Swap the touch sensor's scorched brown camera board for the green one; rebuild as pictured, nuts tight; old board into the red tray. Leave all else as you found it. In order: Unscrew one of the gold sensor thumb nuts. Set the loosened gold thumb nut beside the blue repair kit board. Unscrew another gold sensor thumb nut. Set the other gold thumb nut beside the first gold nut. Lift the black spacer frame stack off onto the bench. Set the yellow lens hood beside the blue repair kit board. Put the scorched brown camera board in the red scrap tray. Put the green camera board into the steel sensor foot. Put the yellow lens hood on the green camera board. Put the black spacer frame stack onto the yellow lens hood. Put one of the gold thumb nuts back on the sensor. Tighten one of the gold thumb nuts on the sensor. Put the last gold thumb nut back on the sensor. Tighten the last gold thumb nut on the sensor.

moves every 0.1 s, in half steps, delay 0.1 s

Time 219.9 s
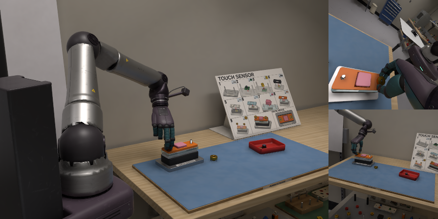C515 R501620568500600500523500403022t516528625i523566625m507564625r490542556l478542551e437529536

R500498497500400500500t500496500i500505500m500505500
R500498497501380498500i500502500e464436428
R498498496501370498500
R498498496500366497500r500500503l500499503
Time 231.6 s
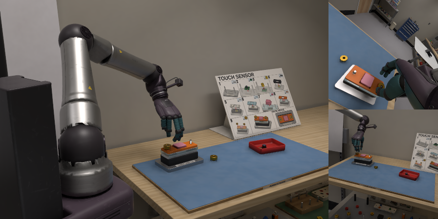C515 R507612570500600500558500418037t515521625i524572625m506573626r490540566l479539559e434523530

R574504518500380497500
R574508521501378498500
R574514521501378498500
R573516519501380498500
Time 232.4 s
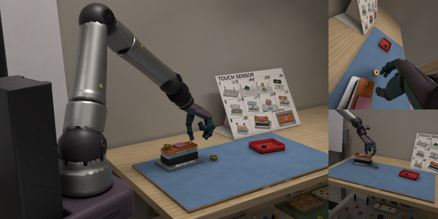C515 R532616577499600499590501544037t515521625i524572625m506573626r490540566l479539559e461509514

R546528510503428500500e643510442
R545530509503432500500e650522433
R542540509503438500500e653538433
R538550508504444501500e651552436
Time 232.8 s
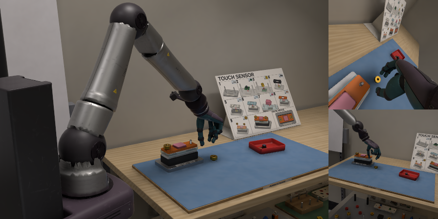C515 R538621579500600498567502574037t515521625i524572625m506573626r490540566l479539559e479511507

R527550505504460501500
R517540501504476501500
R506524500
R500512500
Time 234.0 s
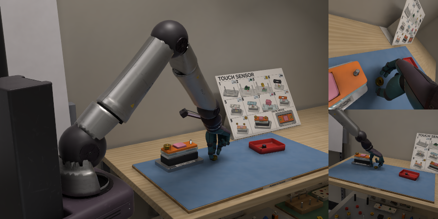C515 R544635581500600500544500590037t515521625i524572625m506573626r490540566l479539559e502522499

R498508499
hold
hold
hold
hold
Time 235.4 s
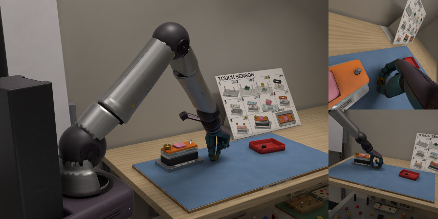C515 R544636581500600500544500590022t515528625i524565626m506565626r490540566l479539559e503523500

Rt501515495i499496498m500494497r500500497l500500498
Rt502520494i499491498m500490497
R498492499500498500500r500500497l501500497
R498482499500494500500i498490497m499490496r500500497
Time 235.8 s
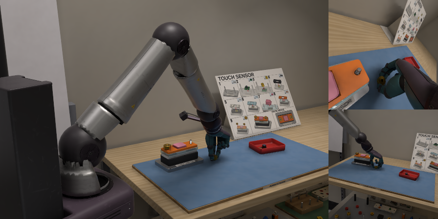C515 R544637581500600500544500590020t515530624i524565625m507566625r490540564l479539558e503523500

R494470498500480500500i498491497m499490496r500500497l501501498
R487458497500458500500r500500497l500500498
R478450498500432500500t501518494r500500497l500500498
R473440498500410500500
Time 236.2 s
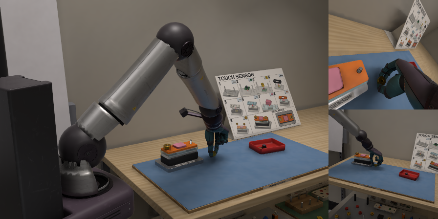C515 R542631581500600499524501597020t516530624i523565625m506565625r490540560l479539554e509524491

R470436498502398501500r500501497l500501498
R470436498502390501500
R467440499503388503500
R467444499502386501500r500501499l500501498
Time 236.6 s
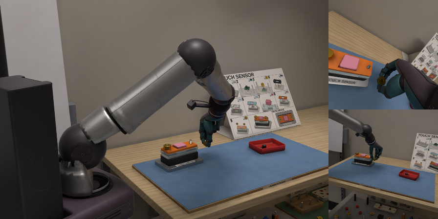C515 R537622581501600499470501595020t515530624i523565625m506565625r490541558l479540553e518532482

R464450499502386501500
R464454499500386503500
R463460498499388502500r499501499
R462464499499388502500
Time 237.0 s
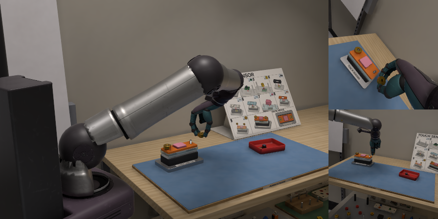C515 R531612581500600501413500549020t515530624i523565625m506565625r490542557l478541551e524545490

R464472499499390502500
R464482499499396502500
R469500500497408500500
R473518498497424500500
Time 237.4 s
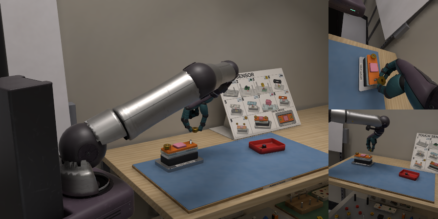C515 R526609581500600501401500490020t515530624i523565625m506565625r490542556l478541551e520551506

R480528499497446500500t500518495r500501499
R488530498500468500500
R494522498500486500500
hold
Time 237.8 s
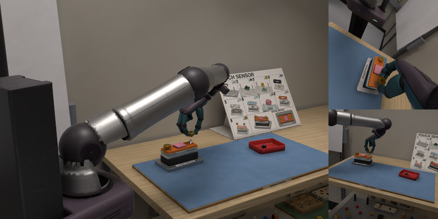C515 R523614582500600500406500466020t515530624i523565625m506565625r490543556l478541551e518554512

hold
R498500499
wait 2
R500504497
R500510497
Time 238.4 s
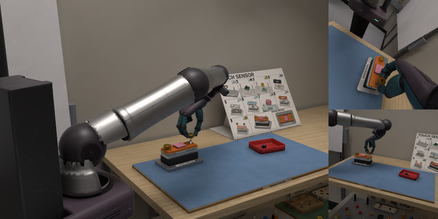C515 R523614582500600500406500465020t515530624i523565625m506565625r490543556l478541551e518555513

R500516497
R500516497
R500516497
R500514497500502500500
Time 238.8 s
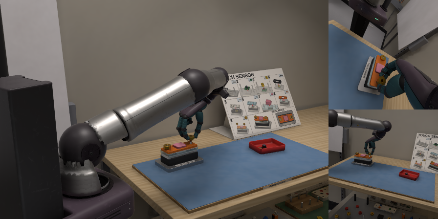C515 R523617582500600500406500465020t515530624i523565625m506565625r490543556l478541551e519556513

R500508497500510500500
R500504497500524500500
R500500497500550500500
R500500497500574500500e529480431
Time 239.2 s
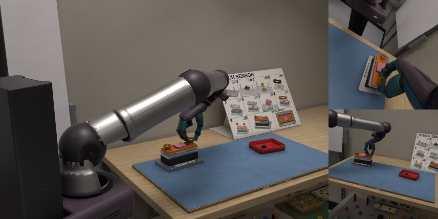C515 R523619582500600500404500473020t514530624i523565625m506565625r490543556l478541551e520555510

R500500497501602498500
R500500497501620498500
R500500497502630501500
R500500497502634501500
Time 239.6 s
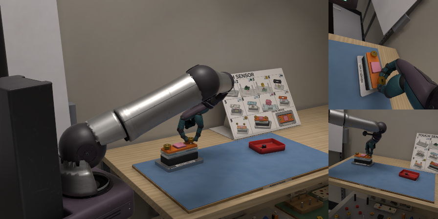C515 R523619581501600499405501532020t514530624i524565625m506565625r490543556l478541551e524546492

R500500497502636501500
R500500497501638498500
R500502497501636498500t501518494m500492498
R498502496501632498500
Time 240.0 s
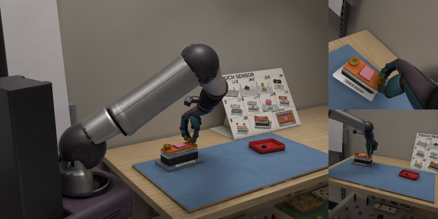C515 R523619581500600499449501586020t514530624i524565625m506565625r490543556l478541551e519533482

R500502497503616500500
R500502497501598498500
R500502497501584498500e366438578
R500502497501576498500
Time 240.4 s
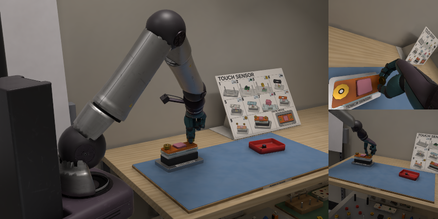C515 R522619581499600499523501597020t514530624i524565625m506565625r490543556l478541551e492511491

R500502497500572500500e370472584
R500502497498568499500e372484583
R500502497498566499500
R500502497498570499500e381508580
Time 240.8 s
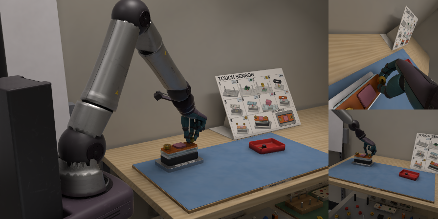C515 R522619581499600501562500579020t514530624i524565625m506565625r490543556l478541551e471507505

R500502497497582500500e382522581
R500502497496592499500
R500500497497606497500
R500500497497620497500e411564590
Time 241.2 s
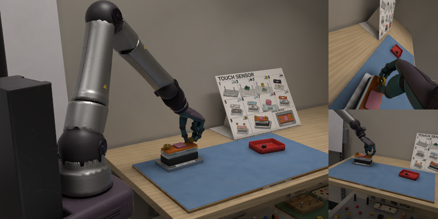C515 R522619582498600501591501540020t514530624i524565625m506565625r490543556l478541551e452511518

R501500498497630497500e447572588
R501502498496634499500
R500502497496636499500
R498502499497636500500t503519494m500492497
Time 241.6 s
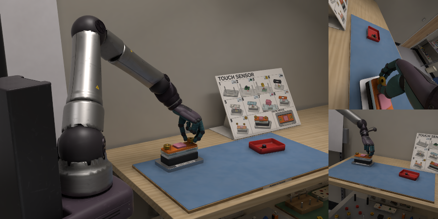C515 R523619582500600501594501466020t514529624i523564625m506564625r490543556l478541551e445524532

R498502499497636500500
R498502499497634503500
R498502499497618503500
R498502499497594503500
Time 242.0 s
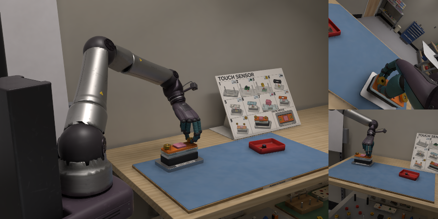C515 R523619582501600501540501409020t513529624i523564625m506565625r490543556l478541551e455539544

R497500497497562503500
hold
hold
hold
